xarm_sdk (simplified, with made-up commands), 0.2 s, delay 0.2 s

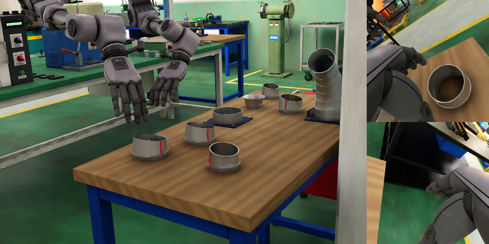R 622 1 215, 0 0 -100, 100 0 0, 96, tips 15 -12 123, 26 105 124, 5 106 125, -16 106 122, -40 102 103. L 333 200 154, 2 -13 -99, -64 76 -11, 96, tips 15 19 120, 27 -115 117, 5 -121 115, -17 -119 114, -42 -114 94. Base. Camera 1634 -311 485, -88 39 -28, 42 91 -5
right.set_servo_cartesian([622.5, 0.8, 214.8, 180.0, 0.0, 90.0])
right.set_gripper_position(850)
right.move_thumb(15.0, -12.0, 123.1)
right.move_index(25.9, 105.4, 124.4)
right.move_middle(5.0, 106.3, 125.3)
right.move_ring(-16.1, 106.2, 121.7)
right.move_little(-39.7, 102.0, 103.2)
left.set_servo_cartesian([333.5, 200.2, 153.8, -173.4, -4.0, -140.3])
left.set_gripper_position(850)
left.move_thumb(15.1, 18.6, 120.4)
left.move_index(27.0, -115.1, 117.2)
left.move_middle(5.0, -120.5, 115.0)
left.move_ring(-17.5, -119.5, 113.6)
left.move_little(-42.4, -113.9, 94.2)
base.move(0.0, 0.0, 0.0)

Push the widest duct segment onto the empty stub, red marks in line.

right.set_servo_cartesian([622.8, 0.6, 215.0, 180.0, 0.0, 90.0])
left.set_servo_cartesian([366.0, 135.8, 107.6, -169.5, -0.7, -162.8])
left.move_thumb(15.1, 26.1, 116.6)
left.move_index(27.4, -119.0, 116.0)
left.move_middle(5.0, -120.0, 117.3)
left.move_ring(-17.5, -120.4, 113.6)
left.move_little(-42.4, -115.0, 94.1)
base.move(-0.2, 0.2, 0.0)
